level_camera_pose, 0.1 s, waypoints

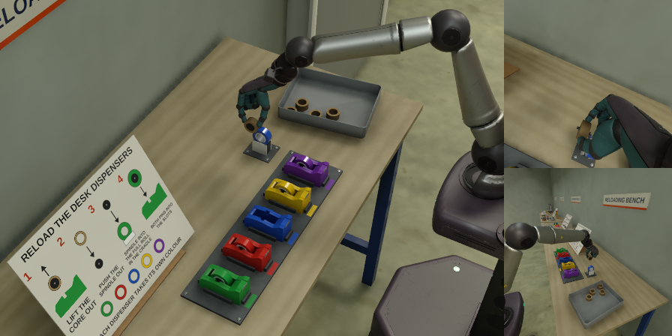R 3 1299 1441, -6 95 -32, -86 11 50, 17, tips 15 24 124, 15 69 125, 6 45 63, -10 43 56, -22 42 51. Base. Camera 1440, 0 72 70, 100 0 0
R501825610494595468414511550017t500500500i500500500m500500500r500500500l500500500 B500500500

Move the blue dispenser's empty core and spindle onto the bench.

R497833636498594465415517550003t501510498i501489498l501499501
